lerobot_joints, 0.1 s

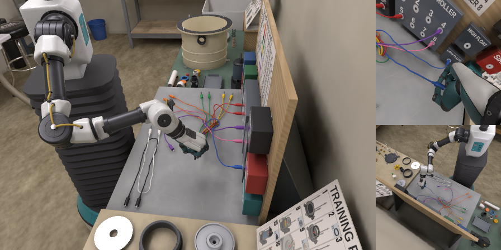R joints -6 55 107 40 -60 30, 435 -458 888, -2 6 -100, 98 -19 -4, 1, tips 18 35 105, 18 57 108, 6 45 62, -10 43 55, -22 42 51. Torso joints 379. Base. Camera 340 -1115 1583, 9 76 -64, 99 -16 -5
{"j1.pos": -6.4, "j2.pos": 54.6, "j3.pos": 107.1, "j4.pos": 40.3, "j5.pos": -59.9, "j6.pos": 29.5, "grip.pos": 2, "thumb_x.pos": 17.7, "thumb_y.pos": 34.6, "thumb_z.pos": 105.5, "index_x.pos": 18.4, "index_y.pos": 57.3, "index_z.pos": 107.8, "middle_x.pos": 6.5, "middle_y.pos": 44.9, "middle_z.pos": 62.0, "ring_x.pos": -9.7, "ring_y.pos": 42.9, "ring_z.pos": 55.3, "little_x.pos": -21.9, "little_y.pos": 41.9, "little_z.pos": 50.6, "t1.pos": 379.5, "forward.pos": 0.0, "left.pos": 0.0, "turn_left.pos": 0.0}

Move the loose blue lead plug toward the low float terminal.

{"j1.pos": -4.0, "j2.pos": 59.9, "j3.pos": 101.9, "j4.pos": 56.0, "j5.pos": -56.3, "j6.pos": 12.2, "grip.pos": 0, "thumb_x.pos": 19.7, "thumb_y.pos": 47.6, "thumb_z.pos": 99.5, "index_x.pos": 21.4, "index_y.pos": 43.3, "index_z.pos": 99.8, "middle_x.pos": 6.5, "middle_y.pos": 45.0, "middle_z.pos": 62.0, "ring_x.pos": -9.8, "ring_y.pos": 43.4, "ring_z.pos": 55.3, "little_x.pos": -21.4, "little_y.pos": 41.4, "little_z.pos": 51.3, "t1.pos": 379.4, "forward.pos": 0.1, "left.pos": 0.1, "turn_left.pos": 0.0}
